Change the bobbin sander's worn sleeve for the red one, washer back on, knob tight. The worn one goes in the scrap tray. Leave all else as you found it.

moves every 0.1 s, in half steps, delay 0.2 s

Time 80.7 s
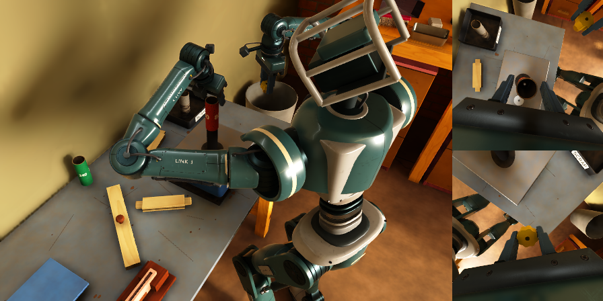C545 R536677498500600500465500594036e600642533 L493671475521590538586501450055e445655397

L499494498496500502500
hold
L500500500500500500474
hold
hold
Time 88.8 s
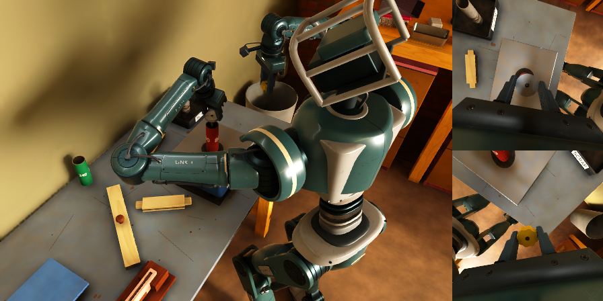C545 R536677498500600500465500594036e600642533 L492686474518594529586500449045e445659398

L500502500
L501504497
L501506497
L500508500
L500510500
L500508500
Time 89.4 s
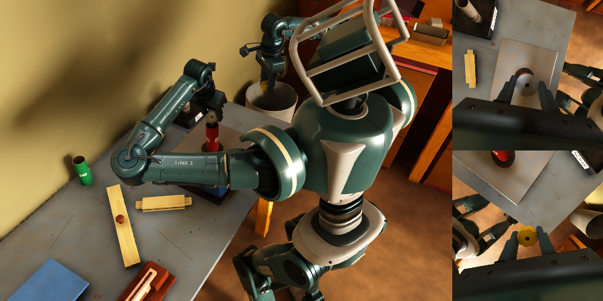C545 R536677498500600500465500594036e600642533 L492687474518594529586500450045e445659397

L500504500
L500502500
hold
hold
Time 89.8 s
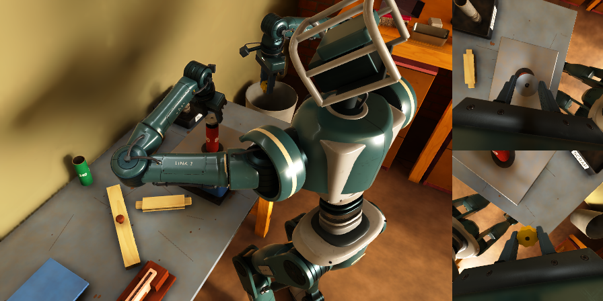C545 R536677498500600500465500594036e600642533 L492688474518594529586500450045e445660397

L500510500
L500520500
L500522500
L500520500500500500515
L500514500
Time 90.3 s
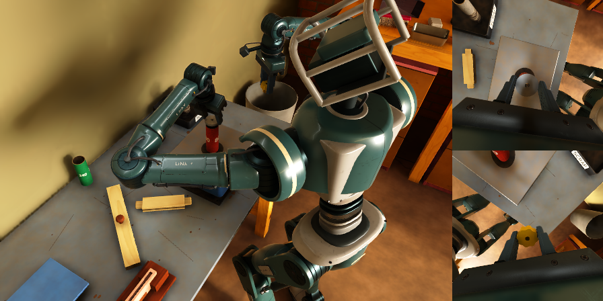C545 R536677498500600500465500594036e600642533 L492690474518594529586500450045e445661396

hold
hold
hold
hold
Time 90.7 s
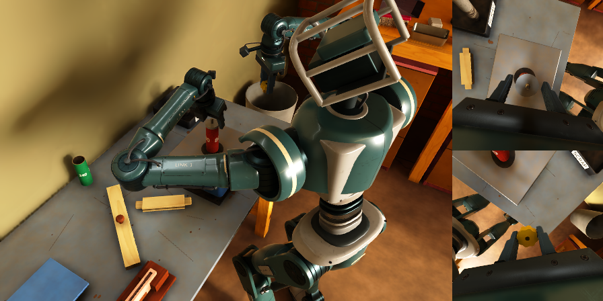C545 R536677498500600500465500594036e600642533 L492693474518594529586500450060e445662396

L500478500
R497500499 L498454496
R479500488 L485446474
R457502476 L469452449
R433504461 L455470429e505486409
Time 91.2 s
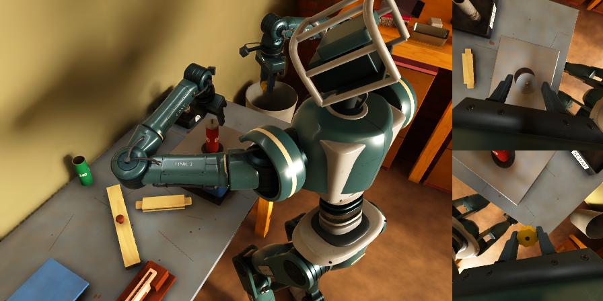C545 R536677498500600500465500594036e599642533 L492688473518594529586500450060e445660396

R415504452 L449490418e520490388
R408504447 L447498412
R408504447501502502500 L447498412
R408504447 L448498414
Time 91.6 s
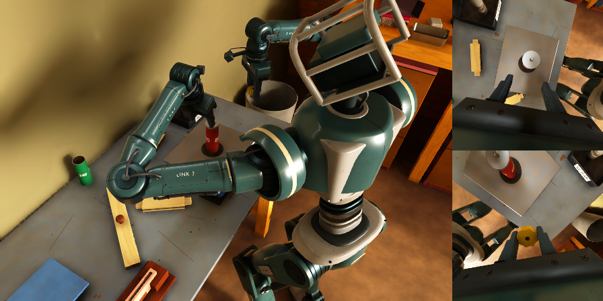C545 R522677491500600500465500594036e585641528 L483681459518594529586500450060e447657378

R409506449 L451498417
R418510455 L459498433
R433516463 L470500452
R458524478 L484500477
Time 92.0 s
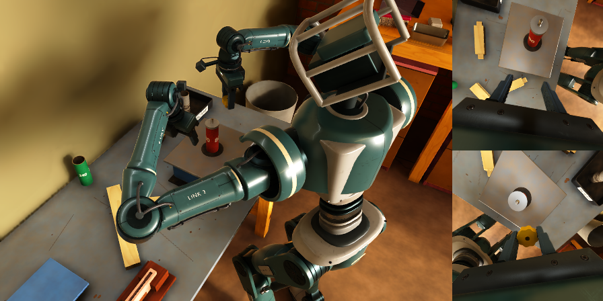C545 R502678479500600500466500594036e566639514 L471681440518594530586500450060e457656353

R480530492 L497500493
R493522499 L500500500
R498510501
hold
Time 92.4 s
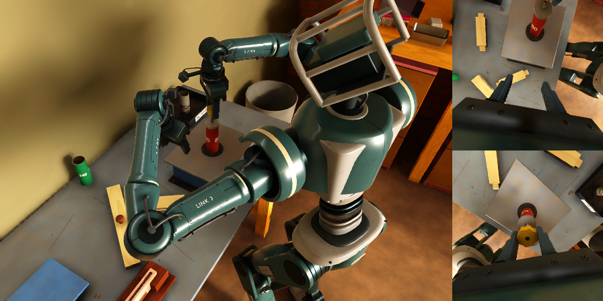C545 R492683473500600500466500594036e558641506 L467681433518594529586499450060e462655347

hold
R502500499
hold
R500500500
